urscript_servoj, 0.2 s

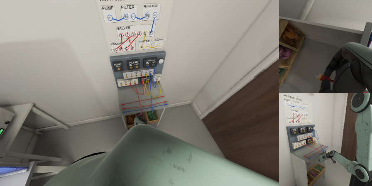R joints 83 -18 104 33 -40 -122, 182 -425 733, -19 -81 -56, 97 -6 -23, 0, tips 22 42 128, 25 67 130, 8 54 76, -13 52 68. Torso joints 652. Base. Head -65 52. Camera 61 -68 1625, 26 -56 -79, -91 -42 0
servoj([1.4537, -0.3198, 1.8187, 0.5818, -0.6924, -2.1279])
rq_move(255)
set_thumb([0.022, 0.042, 0.128])
set_index([0.025, 0.067, 0.130])
set_middle([0.008, 0.054, 0.076])
set_ring([-0.013, 0.052, 0.068])
set_torso([0.652])
set_base([0.000, 0.000, 0.0000])
set_head([-1.1425, 0.9066])

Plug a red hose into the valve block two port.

servoj([1.4533, -0.3237, 1.8364, 0.5698, -0.7034, -2.1140])
rq_move(254)
set_thumb([0.025, 0.057, 0.120])
set_index([0.028, 0.053, 0.123])
set_base([0.000, 0.000, 0.0005])
set_head([-1.1406, 0.9068])
